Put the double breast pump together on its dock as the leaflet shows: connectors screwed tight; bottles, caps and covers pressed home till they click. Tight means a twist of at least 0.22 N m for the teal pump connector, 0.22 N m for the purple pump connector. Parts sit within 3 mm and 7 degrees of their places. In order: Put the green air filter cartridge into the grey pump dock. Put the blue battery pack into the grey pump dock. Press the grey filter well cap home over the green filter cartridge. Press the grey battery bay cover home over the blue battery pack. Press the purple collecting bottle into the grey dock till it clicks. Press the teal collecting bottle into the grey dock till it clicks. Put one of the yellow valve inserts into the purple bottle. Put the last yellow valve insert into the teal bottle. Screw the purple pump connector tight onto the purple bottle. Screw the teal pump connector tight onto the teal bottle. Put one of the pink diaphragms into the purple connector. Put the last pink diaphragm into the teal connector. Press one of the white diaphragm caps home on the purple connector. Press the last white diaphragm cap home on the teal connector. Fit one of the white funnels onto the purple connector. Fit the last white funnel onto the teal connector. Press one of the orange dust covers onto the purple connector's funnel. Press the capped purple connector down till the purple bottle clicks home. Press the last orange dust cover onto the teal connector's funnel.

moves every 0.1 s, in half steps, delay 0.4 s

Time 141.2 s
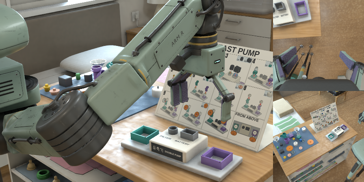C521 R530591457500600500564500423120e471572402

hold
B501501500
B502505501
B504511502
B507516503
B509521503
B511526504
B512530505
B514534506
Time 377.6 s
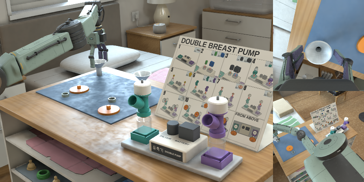C521 R449639717500600500461500408089e437586628

hold
hold
hold
hold
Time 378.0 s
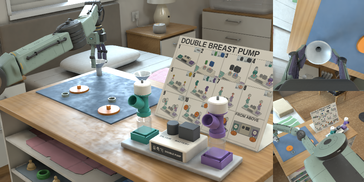C521 R449639717500600500461500408073e437586628

hold
R501472497
R504440491502500499500
R511416469504500498500e517450464
R517412446506500495500e538440435
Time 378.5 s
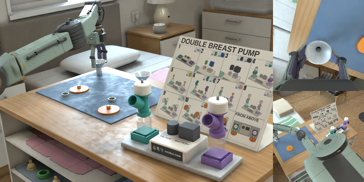C521 R449639717500600500461500408073e437586628

R525416431508500494500e547444417
R525420423508498494500e545450409
R526424421506498495500e535452412
R527422418505500493500
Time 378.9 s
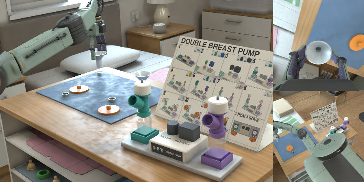C521 R450626713502600502461502408073e438580625

R526424421508500494500e526470416
R526426421508498494500e526484416
R530430414507498492500
R531436409507500492500
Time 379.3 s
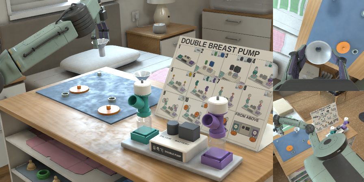C521 R455609696508599508462511408073e447569605

R532452402507500492500
R534468396508498494500e510492389
R536482393508498494500
R537492390507500492500
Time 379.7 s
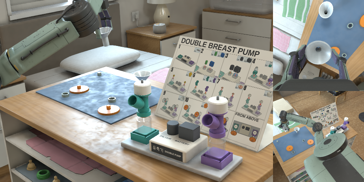C521 R461593679514598515464519409073e452563587

R536500393505500493500
R536502393505500493500e492524387
R535500391508500494500e484528388
R536498388508500494500e480538389
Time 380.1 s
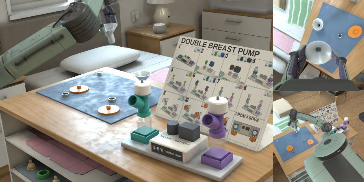C521 R468587657519596522466527410073e455562563

R537500390508498494500e471536393
R537500390507498492500e460530394
R536500393507500492500e457532405
R536500393507500492500e457540414
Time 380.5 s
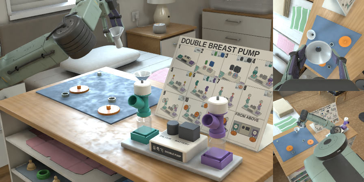C521 R476587634525593527468534412073e453567539

R537500390507500492500
R535500394507500492500
R535500394508500494500
R536500393508500494500e454548443
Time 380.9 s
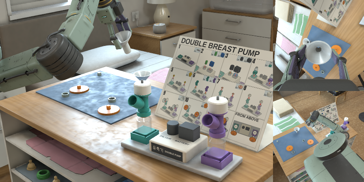C521 R483587611530589533471542414073e446574517

R536500391507500492500e452546448
R534500392507500492500e454546454
R535500391507500492500e457546461
R536500393507500492500e461540469
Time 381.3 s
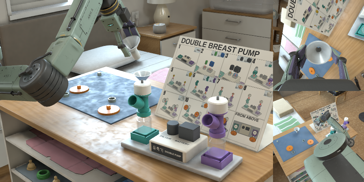C521 R491587588535585539474549417073e437586501

R536500396507500492500e466534475
R536500393507500492500e471534479
R536500396507500492500e476526485
R535500394507500492500e477524487
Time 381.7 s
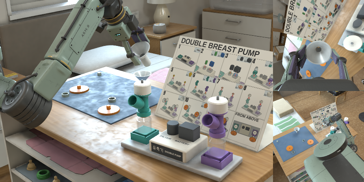C521 R498587565540581544477555420073e427596491

R536498391507500492500e481514490
R535500394507500492500e485510492
R535498394509500491500
R535500391509500491500
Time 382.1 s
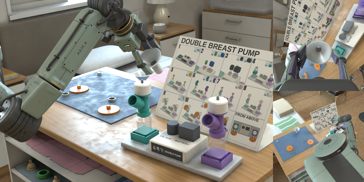C521 R506587542544575549481561423073e421604487

R536502393507500492500
R535508398507502492500e508486503
R535520398506502490500e508488503
R534534401508502489500e512496505
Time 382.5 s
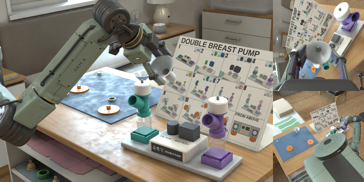C521 R513587519548569554486567427073e418606485

R532552415509500491500e514504509
R531566430507500492500
R530562462503502494500
R528548488
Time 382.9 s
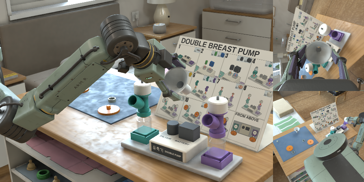C521 R521590497552562559491572431073e420604486

R519524501
R508508503
hold
hold
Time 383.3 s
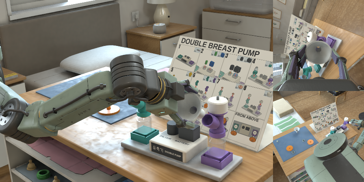C521 R527602484555556562495576435073e423606488

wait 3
R506506508
R515514515502498499500
R516518518
R516516517
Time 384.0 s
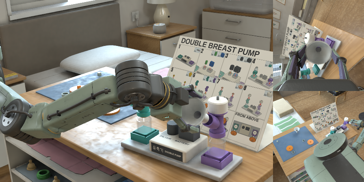C521 R529604485555557561494576435073e424607489

R516514518
R516514518
R510510511
hold
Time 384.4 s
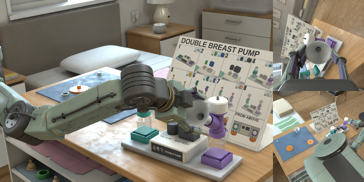C521 R531607487555556562495576435073e426609490

hold
hold
hold
R500500500500500500517
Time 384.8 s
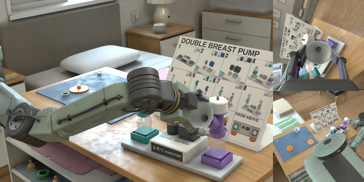C521 R534610490555556562495576435073e427611491

hold
hold
hold
hold
hold
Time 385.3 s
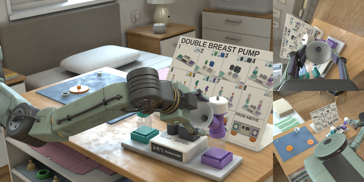C521 R534609490555556562495576435076e427611491

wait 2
R484482486
R469462476498500501500
R466444495490500507500e484460486
R472438533482500516500
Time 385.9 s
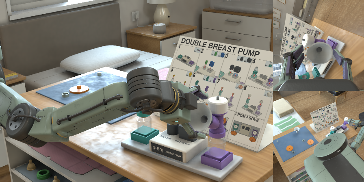C521 R534609490555556562495576435090e427611491

R478440570475500522500
R481454589475500522500
R483472601477500521500e513464507
R483486606477500521500e513472511
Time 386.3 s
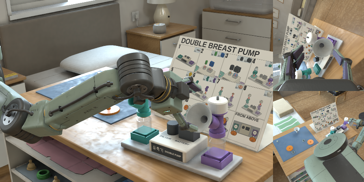C521 R528601489553561559493573432090e425607489

R482496604479500520500e519472515
R483498610481498519500e525474521
R481500607481498519500e517460520
R483502606481500519503e520448526
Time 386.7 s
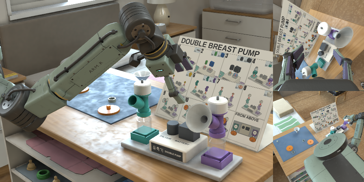C521 R524592508542578546482557420090e425598490

R482500609482500518500e520438530
R481502607485500515500e522442534
R481500607487498514500e525452539
R481500607489498513500
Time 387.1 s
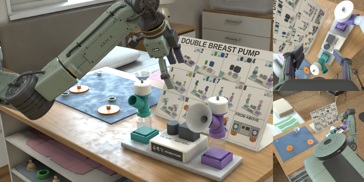C521 R520592531531589533475541412090e429592493

R482500609488500511500
R483500606488500511500
R482500609489500510500e542470566
R482500609489500510500e541468573
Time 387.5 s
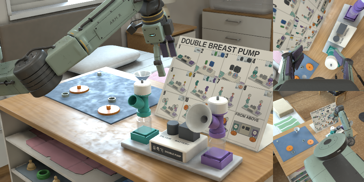C521 R517592554520595522471527408093e434580501

R483500610489500510500e538474577
R482500609491498509500e534478577
R482500609494498505500
R483498610496500505500
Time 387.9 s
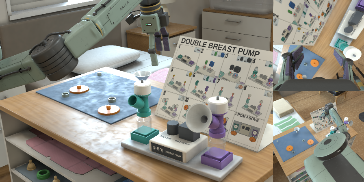C521 R513593577513598513469517406093e443574513

R484500608496500505500
R482502609496500505500e522488590
R481506607496500505500e518492590
R482514609496500505503e515498594
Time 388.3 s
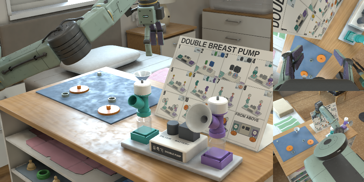C521 R509592600507600507469509405093e451569530

R485530605495500503500e512506588
R484544599e511514578
R485556592500500500500e511526564
R489566583500500500500e510532558
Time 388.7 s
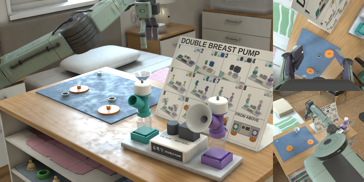C521 R505593623503600503468504405093e456567550

R488572581e509536556
R487574579500500500500e506532558
R489570569
R491568561500500500500
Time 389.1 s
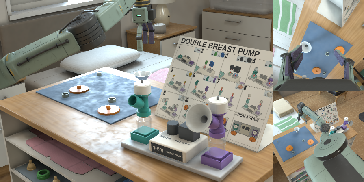C521 R502603644501600500468501405096e458570567

R495562543
R495550525
R498528510
hold
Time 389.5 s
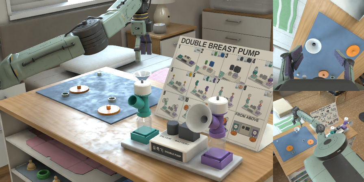C521 R500619659501600500468500405096e460577580

hold
R500500500
hold
hold
